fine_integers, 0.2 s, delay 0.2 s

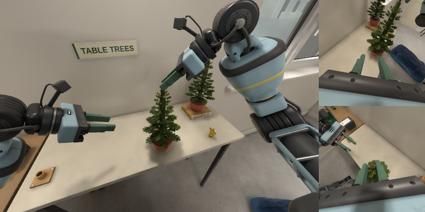R 524 -110 1133, 29 61 -74, 91 -42 1, 26. L 496 85 1028, 34 -74 -58, -91 -42 1, 40. Base. Head -13 37. Camera 211 -19 1290, 78 -18 -60, -22 -97 0
52403,-11004,113332,-22076,-14136,-8551,2555,49640,8460,102763,20371,-13025,10492,3972,0,0,0,-2253,6474

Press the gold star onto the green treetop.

51381,-14036,113280,-22426,-13102,-9193,4454,49633,8468,102760,20355,-13017,10484,3972,7,0,-1,-2248,6497
